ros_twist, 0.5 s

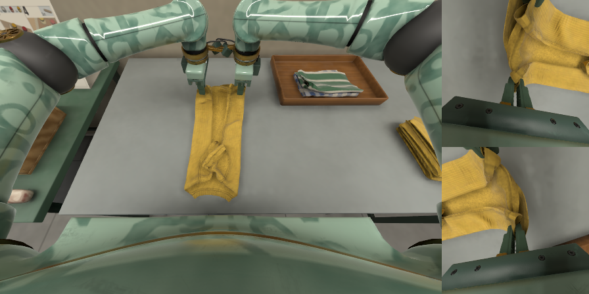R 578 -69 900, 9 -1 -100, 99 -10 9, 4. L 583 65 898, 8 -1 -100, -99 9 -8, 7. Base. Head 0 63. Camera 165 0 1270, 45 0 -89, 0 -100 0

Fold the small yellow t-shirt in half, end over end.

right_twist: {linear: {x: -0.112, y: 0.011, z: 0.063}, angular: {x: -0.01, y: -0.14, z: 0.00}}
right_gripper: {position: 0.003}
left_twist: {linear: {x: -0.114, y: 0.011, z: 0.064}, angular: {x: 0.00, y: -0.13, z: 0.00}}
left_gripper: {position: 0.008}
cmd_vel: {linear: {x: 0.000, y: 0.000}, angular: {z: 0.000}}
head: {pan: 0.00, tilt: 0.00}
